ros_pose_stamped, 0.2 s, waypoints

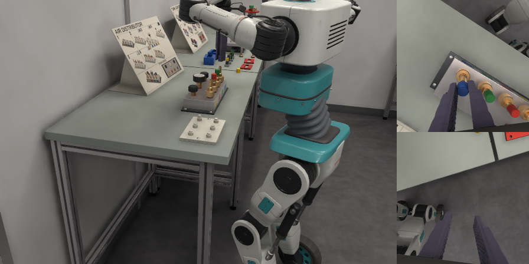R 299 -400 1027, 0 0 -100, -5 -100 0, 40. L 419 -98 1016, 0 0 -100, -89 46 0, 20. Base. Camera -395 1185 1390, 53 -73 -43, -81 -59 2
right_pose: {position: {x: 0.2992, y: -0.3998, z: 1.0274}, orientation: {x: -1.000, y: 0.023, z: 0.000, w: 0.000}}
right_gripper: {position: 0.0395}
left_pose: {position: {x: 0.4191, y: -0.0979, z: 1.0164}, orientation: {x: 0.518, y: -0.855, z: -0.002, w: 0.001}}
left_gripper: {position: 0.0197}
base: {forward: 0.0000, left: 0.0000, turn_left: 0.000}

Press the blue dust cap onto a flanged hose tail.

right_pose: {position: {x: 0.2996, y: -0.3991, z: 1.0277}, orientation: {x: -1.000, y: 0.023, z: -0.002, w: 0.002}}
left_pose: {position: {x: 0.4187, y: -0.0978, z: 1.0101}, orientation: {x: 0.517, y: -0.856, z: -0.001, w: -0.004}}
left_gripper: {position: 0.0100}
